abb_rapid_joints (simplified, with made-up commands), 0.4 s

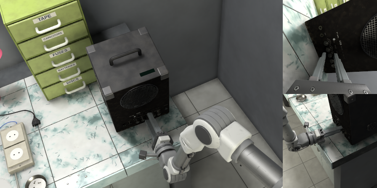R joints -15 80 12 90 21 -79 97, 681 182 54, 100 -5 -9, 6 -38 92, 27. Torso joints 310. Camera -41 369 1192, 59 -14 -79, -39 -91 -12
MoveAbsJ [-14.9,79.9,12.3,89.5,20.9,-79.3,97.0], v10, fine, tool0;
g_MoveTo 26.8;
Set_torso [309.8];

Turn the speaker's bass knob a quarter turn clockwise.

MoveAbsJ [-17.4,79.3,9.3,89.6,23.1,-78.1,88.5], v30, fine, tool0;
g_MoveTo 31.9;
